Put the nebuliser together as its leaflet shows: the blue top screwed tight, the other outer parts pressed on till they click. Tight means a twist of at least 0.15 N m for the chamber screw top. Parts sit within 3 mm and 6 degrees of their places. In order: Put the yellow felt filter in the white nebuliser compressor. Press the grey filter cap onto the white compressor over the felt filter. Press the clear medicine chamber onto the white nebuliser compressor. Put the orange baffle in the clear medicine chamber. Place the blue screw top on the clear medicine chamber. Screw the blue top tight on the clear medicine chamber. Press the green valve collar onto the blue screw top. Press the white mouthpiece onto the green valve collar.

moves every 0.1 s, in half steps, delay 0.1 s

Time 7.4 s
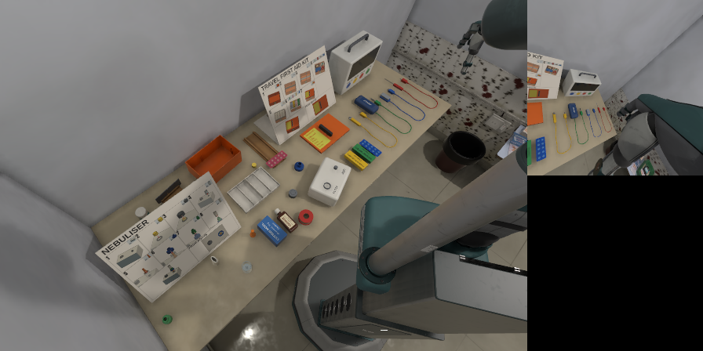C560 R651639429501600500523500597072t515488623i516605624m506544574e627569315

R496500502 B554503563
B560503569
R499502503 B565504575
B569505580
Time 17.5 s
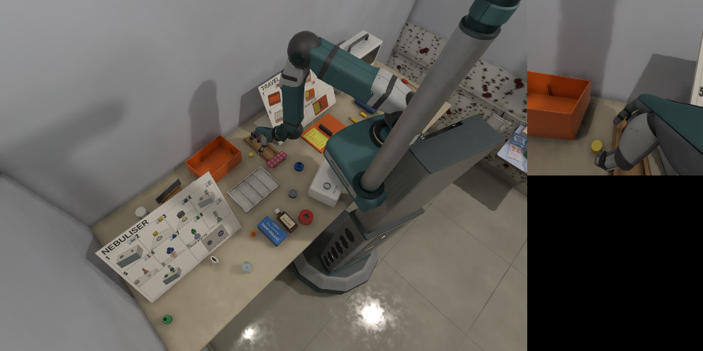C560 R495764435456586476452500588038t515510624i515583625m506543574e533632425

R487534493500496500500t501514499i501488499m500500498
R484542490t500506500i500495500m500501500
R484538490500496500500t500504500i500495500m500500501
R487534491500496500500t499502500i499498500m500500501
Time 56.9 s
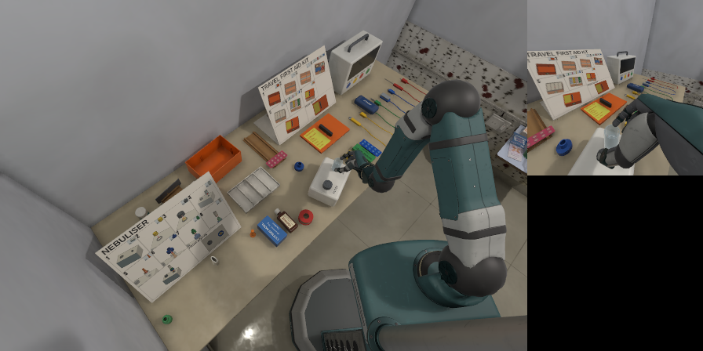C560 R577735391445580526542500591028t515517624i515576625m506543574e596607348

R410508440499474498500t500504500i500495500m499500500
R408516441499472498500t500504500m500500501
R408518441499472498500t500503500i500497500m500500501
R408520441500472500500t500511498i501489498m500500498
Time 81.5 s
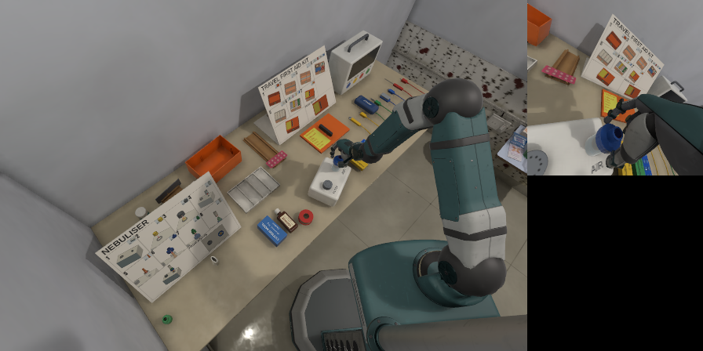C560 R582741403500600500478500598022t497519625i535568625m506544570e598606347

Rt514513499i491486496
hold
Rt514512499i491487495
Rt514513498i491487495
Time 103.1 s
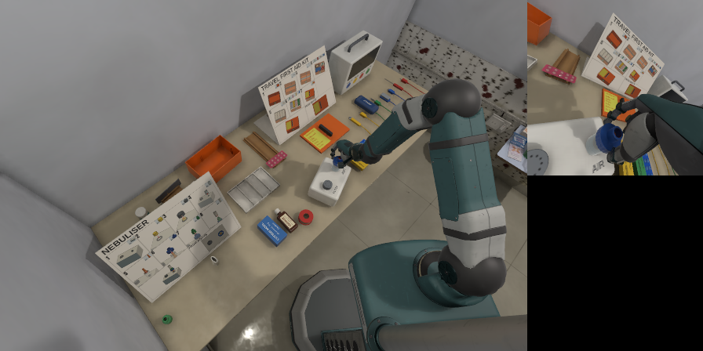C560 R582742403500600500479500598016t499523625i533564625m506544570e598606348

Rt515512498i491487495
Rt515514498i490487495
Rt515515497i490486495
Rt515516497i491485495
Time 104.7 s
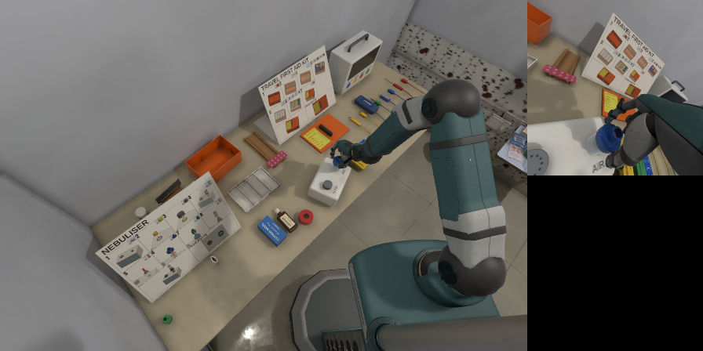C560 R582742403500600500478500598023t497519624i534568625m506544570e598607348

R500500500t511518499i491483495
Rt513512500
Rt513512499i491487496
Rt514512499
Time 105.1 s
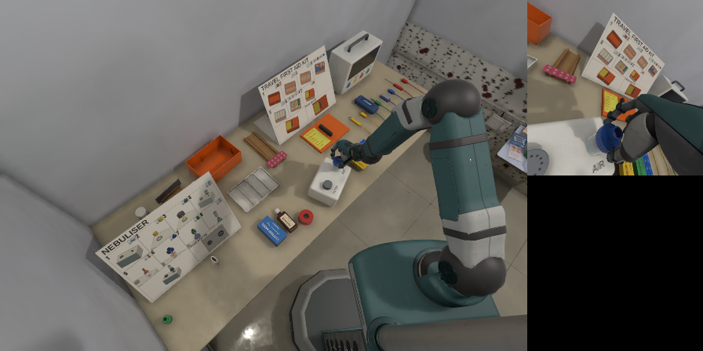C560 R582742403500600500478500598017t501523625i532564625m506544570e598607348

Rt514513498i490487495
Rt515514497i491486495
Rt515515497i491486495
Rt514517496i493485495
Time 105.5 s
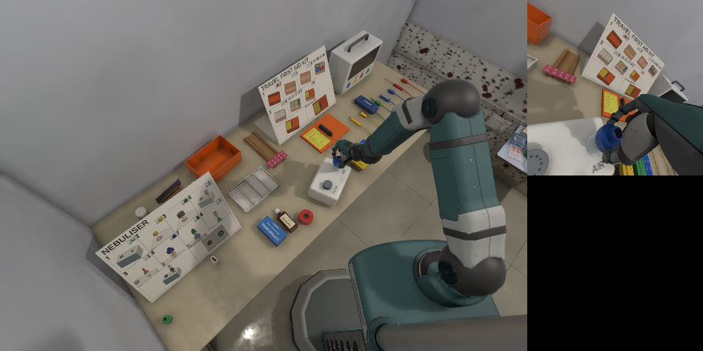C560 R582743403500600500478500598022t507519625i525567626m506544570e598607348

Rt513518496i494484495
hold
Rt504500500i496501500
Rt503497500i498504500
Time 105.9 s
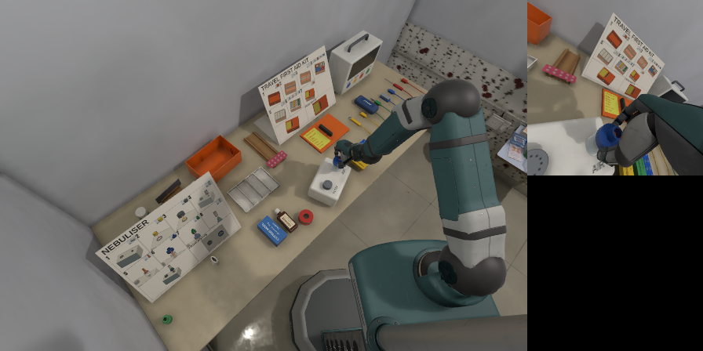C560 R582743403500600500478500598025t516517625i516569625m506544570e598607348

Rt502496500i498505500
Rt497497500i503504500
Rt488499500i511501500
Rt482504500i518496500
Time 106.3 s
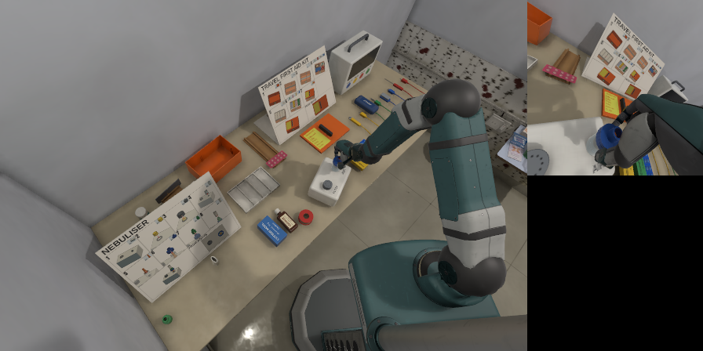C560 R582743403500600500478500598031t516513625i516574625m506544570e598607348

Rt482507499i518493499
Rt491510499i510491499
Rt501514500i499487498
Rt510518499i492483496
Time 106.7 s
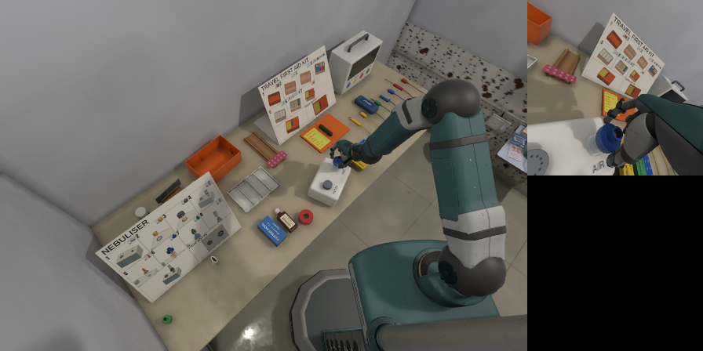C560 R582743403500600500478500598020t497521624i535566625m506544570e598607348

Rt514513500i491485496
hold
Rt513512499i491486496
Rt514513498i490486495
Rt516513498i490487495
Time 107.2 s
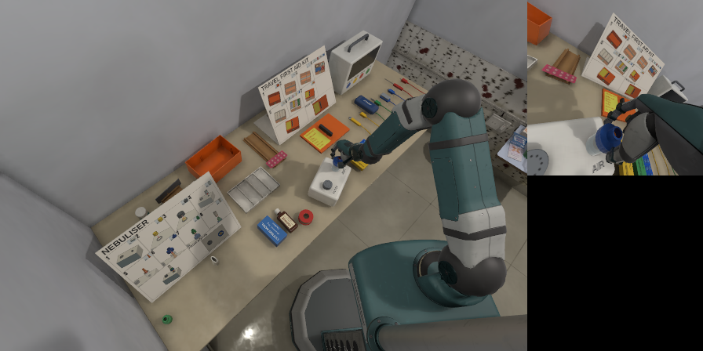C560 R582742403500600500478500598018t501522625i531565625m506544570e598607348

Rt517514497i490486495
Rt517515497i491486495
Rt517517496i492485495
R504500500t516518496
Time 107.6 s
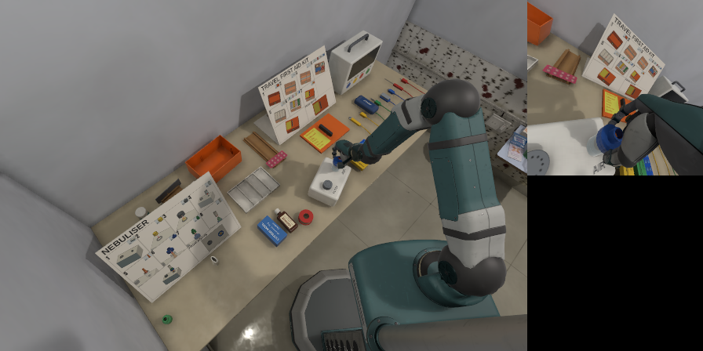C560 R581743403500600500478500598023t505518624i521568625m506544570e598607348

Rt511518497i497485496
Rt510511499i499490498
Rt510501500i498501499
Rt510495500i497506500
hold
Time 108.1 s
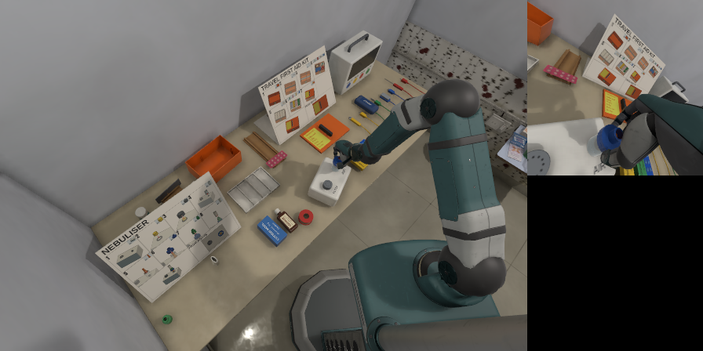C560 R581743403500600500478500597025t510517624i516569625m506544570e598607348

Rt503497500i499503500
R503500501500502500500t499499500i501501500
Ri502500500
R500500500500500500500t500501500i500501500
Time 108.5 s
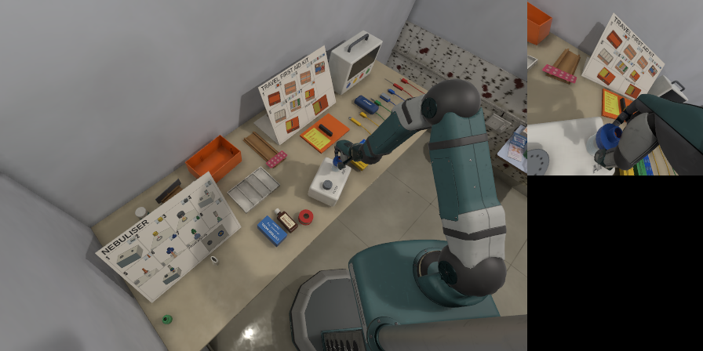C560 R582743403500600500479500598032t517513624i514574625m506544570e598607348

Rt499502500i500503500m500499503
Rt499503500m500499504
Rt498502500i500503500
Rt499494500i500509500m500500502
hold
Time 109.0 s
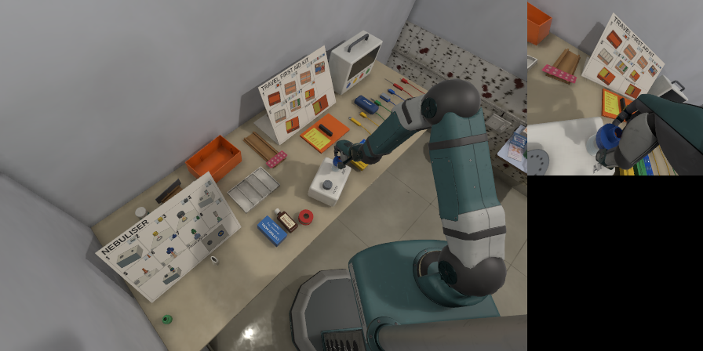C560 R582743403500600500479500598031t516515624i515577625m506543573e598607348

hold
hold
hold
hold
R496486497
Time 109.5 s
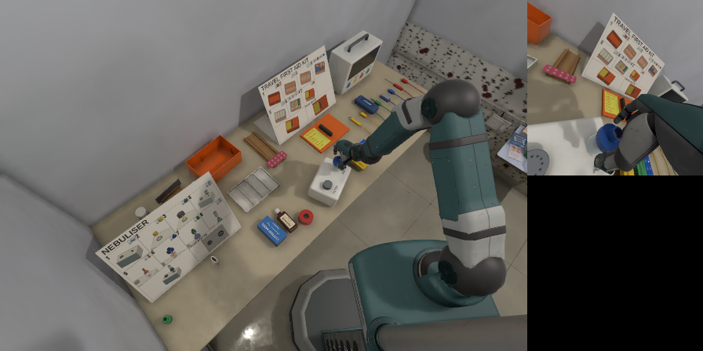C560 R582743403500600500479500598041t515509624i515585625m506544574e598607348

R488466495501498502500
R464458482502496504500t500498500i500502500
R435464468501492506500
R413480456500490509500i500501500
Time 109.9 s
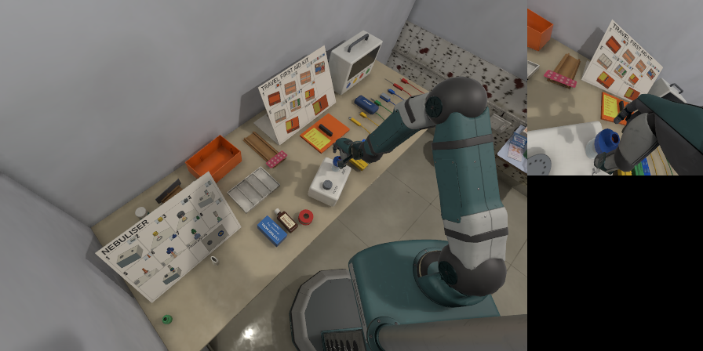C560 R579737402499600500477499597042t515508624i515586625m506544574e597602345

R404494452501490511500
R403506445502488513500
R404512443501488511500
R404516438499488512500
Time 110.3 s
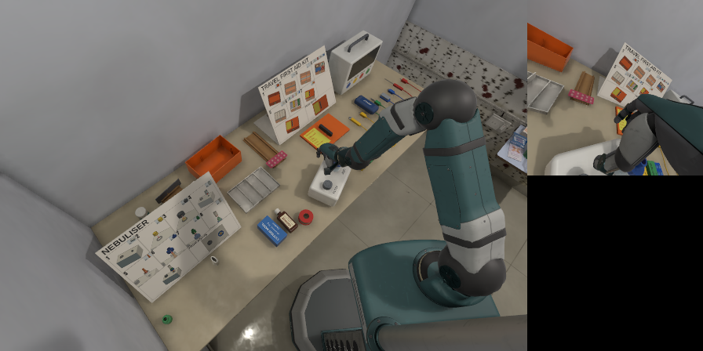C560 R560735392492600501470497595044t515506624i515587625m506544574e587600340

R405516436499488512500
R410516431499488512500
R413514429497488513500
R416514426497488513500
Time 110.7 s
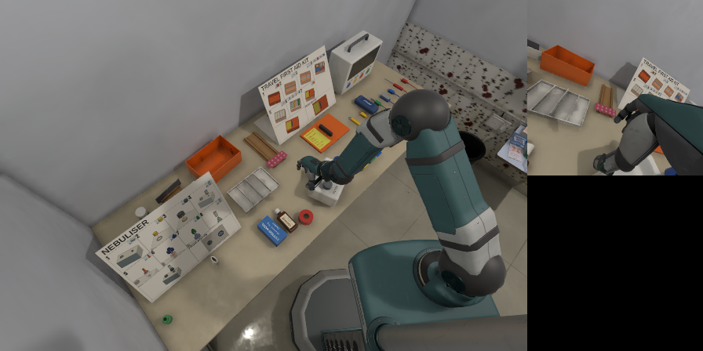C560 R541738379484599499462494592044t515506624i515587625m506544574e576603336

R417514423496486511500
R418512420496486511500
R421512419495486512500
R423512418495486512500
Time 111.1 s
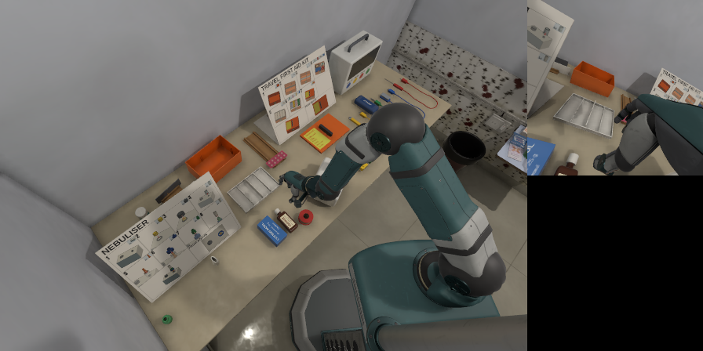C560 R524741364477597495454493588044t515506624i515587625m506544574e565606330

R423512418495486512500
R421512419494486510500
R421512419494486510500
R421514419494486510500
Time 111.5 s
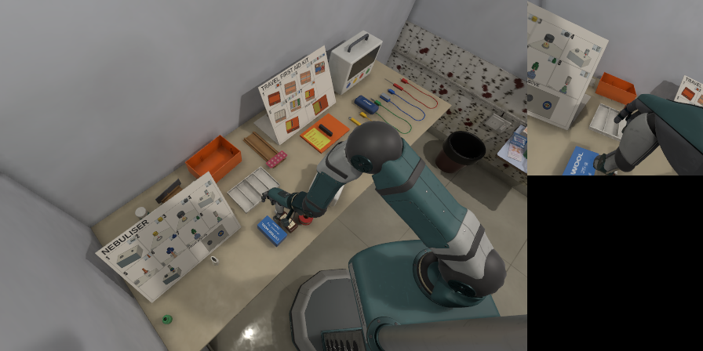C560 R508744348470595489446493584044t515506624i515587625m506544574e555610322

R420516421492488511500
R419516422492488511500
R419514422491488509500
R421514423491488509500
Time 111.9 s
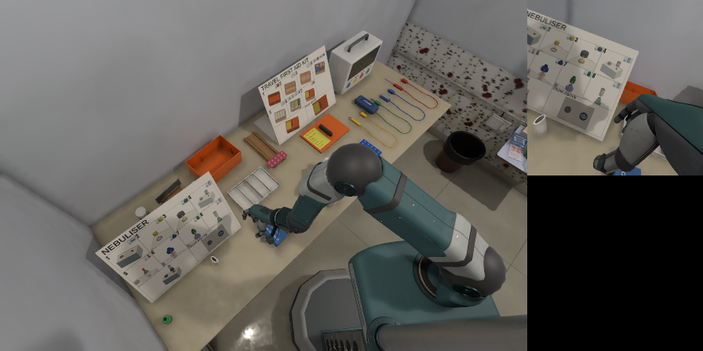C560 R492747331465592481439493579044t515506624i515587625m506544574e545615313

R420514426491490509500
R421516423491490509500
R421514423491490509500
R421512423490490507500
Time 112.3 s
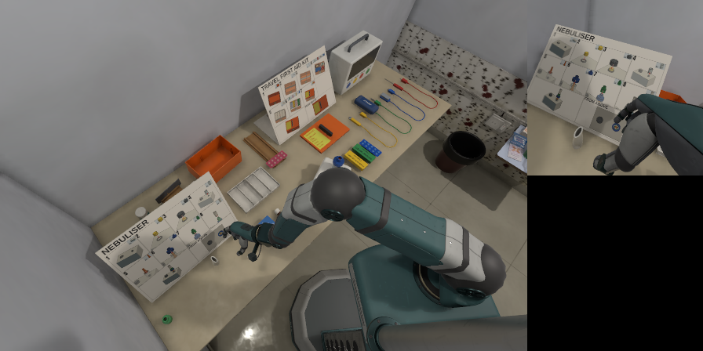C560 R475750316462588473433494574044t515506624i515587625m506544574e538622303

R421512423490492507500
R423512422490492507500
R423510422490492507500
R425510421490494507500
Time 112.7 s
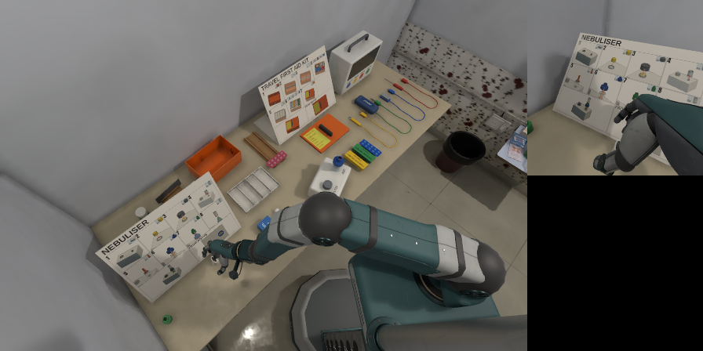C560 R459753300460585465429496570044t515506624i515587625m506544574e533629294

R426512423489494505500
R428514422489494505500
R427516420489494505500
R430522423491494504500
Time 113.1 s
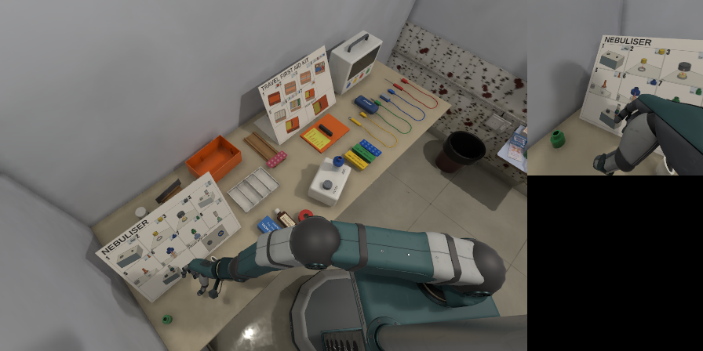C560 R443755283458580457426498567044t515506624i515587625m506544574e530638285

R436530429491496504500
R449536447493496504500
R467536465
R485524483
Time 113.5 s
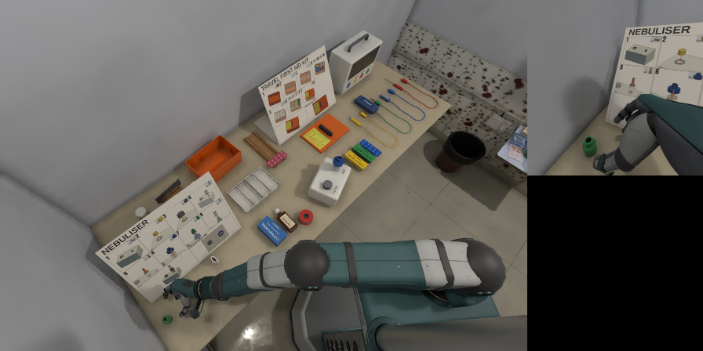C560 R429761268458576450424500565044t515506624i515587625m506544574e528653278

R496510496
hold
hold
hold
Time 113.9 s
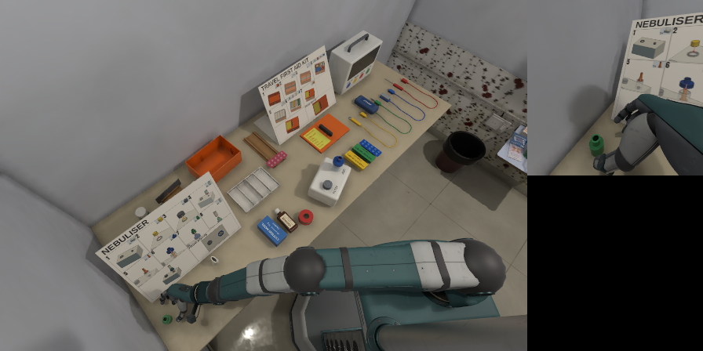C560 R427764266458576450423500564044t515506624i515587625m506544574e528658277

hold
R494516492500498500500t500501500i500499500
R485530483t500506500i500495500m500500499
R482538478500496500500t500505500m500500501
R483534479t500510500i500495500m500500501
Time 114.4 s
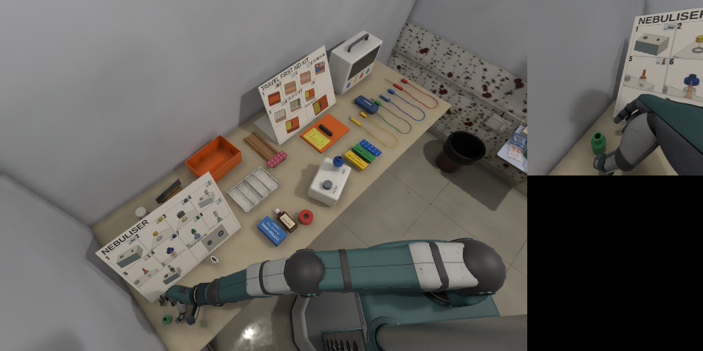C560 R425768263459576449422501563040t515509624i515584625m506544574e529666276

R487530482t500504500i500495500m500500501
R488522486499498503500t500503500i500495500
R494514492t500502500i500495500
Rt501500500i500499500
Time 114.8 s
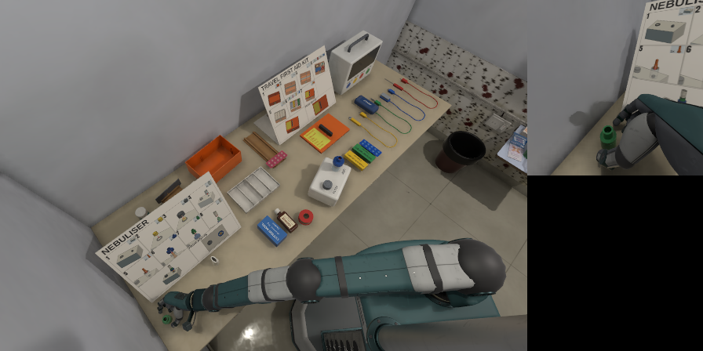C560 R423773260460576448421500562032t515515624i515579625m506544575e531674274

R500500500500500500500t501505500i501494500m500500498
Rt500502500i500499500m500500499
Rt500505499i501494499m500500499
Rt499504500i499495500m500500501
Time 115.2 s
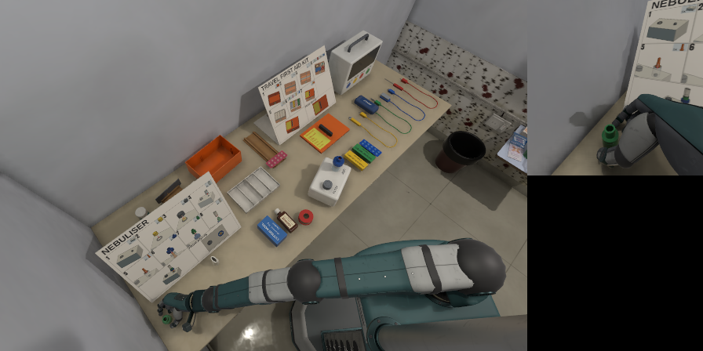C560 R422774260459575448421500562026t516518624i516574625m506544574e531675274

Ri500496500
Rt499503501i499497501
Rt500503500i500496500
Rt500504500i500495500
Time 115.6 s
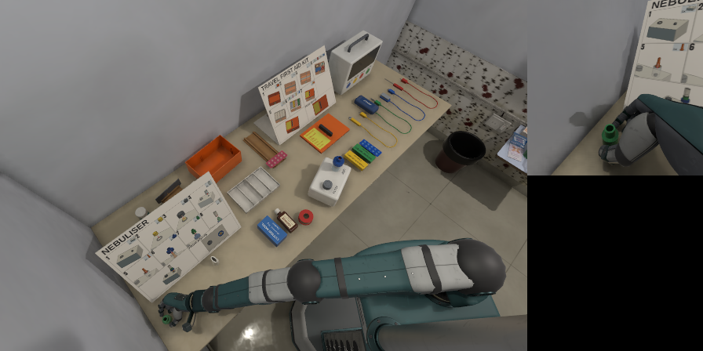C560 R422774260460575448421500562021t515522624i515570625m506543574e531675274

Rt500505500i500494500
Ri500495500
Rt500501500i500499500
Rt501507498i501493497m500500499
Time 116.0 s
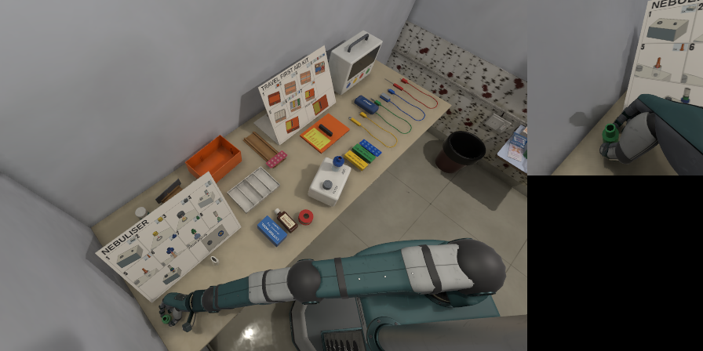C560 R422774260459575448421500562015t515525625i515566626m506543574e531675274

Rt501514496i502486495m500500497
R503496501t502518495i503482494
R508476507m500500497
R515456517500502500500m500500497
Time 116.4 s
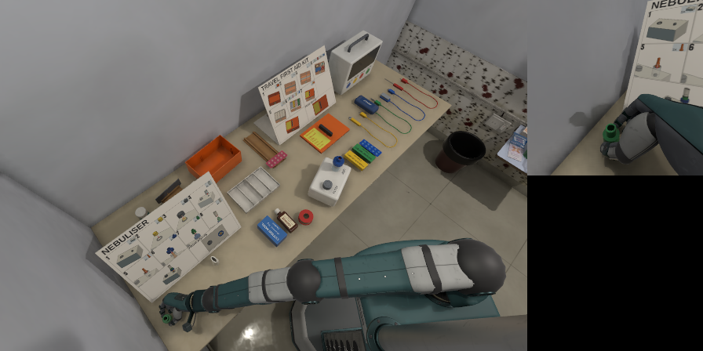C560 R423774260460575448421500562012t515527624i516564625m506544572e531675274

R536446536500506500500t501517495m500500497
R557448556500508500500m500500497
R571456570500510500500
R577466573499512498500m500500497
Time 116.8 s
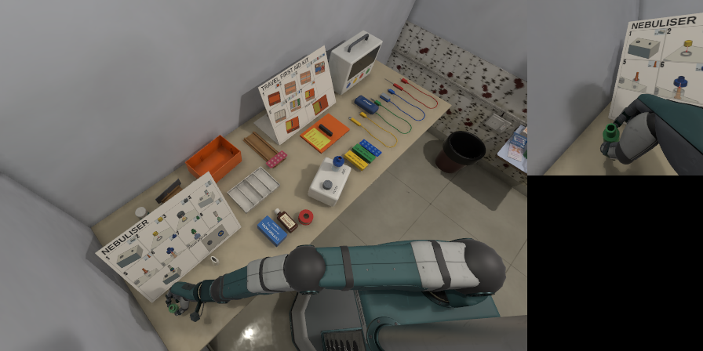C560 R431763269457575450424499565012t515527624i516564625m506544568e528656277

R580476576499514498500
R581480578499514498500
R583484577499514498500m500500497
R583484577500514500500
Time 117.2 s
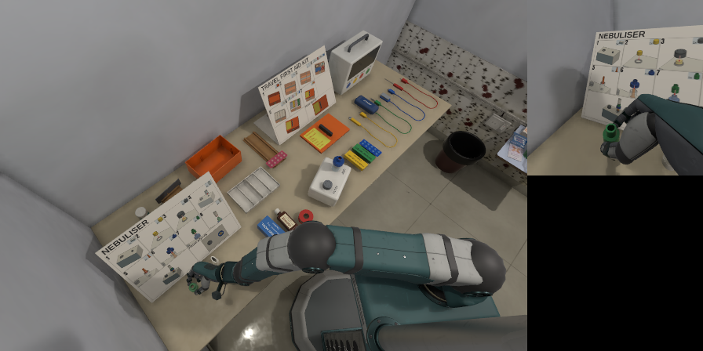C560 R448758285452575455431500573012t515527624i516564625m506544566e529641285

R583484577500516500500
R581484578500516500500t503517496m500501499
R583484577499518498500
R583482577499518498500
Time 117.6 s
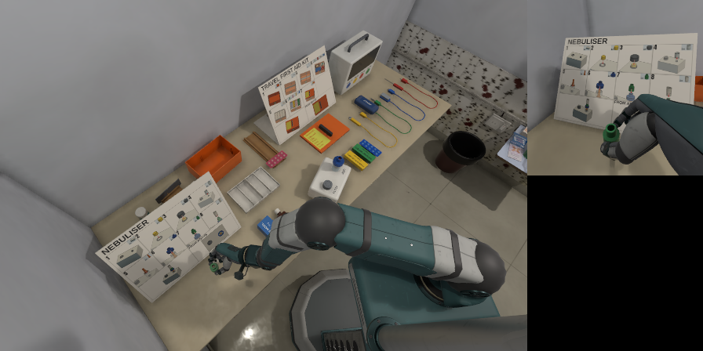C560 R464754301447575460440500580012t515527624i516564625m506544563e532633294

R585480576500518500500
R585480576502520499500
R585478576500520500500
R584476574500522500500
